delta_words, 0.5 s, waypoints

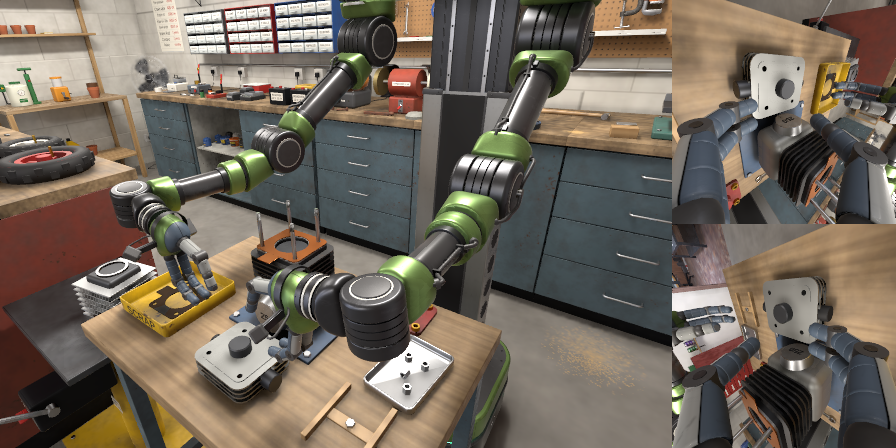R -255 405 581, 52 74 -42, -58 67 47, 54, tips 0 -36 145, 12 35 147, -12 35 146. L -123 402 473, -52 74 42, -58 -67 47, 58, tips 0 38 145, 12 -37 147, -12 -37 146. Base. Camera 549, -2 44 90, 100 4 0

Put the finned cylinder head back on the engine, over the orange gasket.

R right 2 down 98 near 1 close 1t500499500i500501500m500501500 L left 1 down 98 away 1 tipaway 0t500500500i500501501m500500500 B500500500
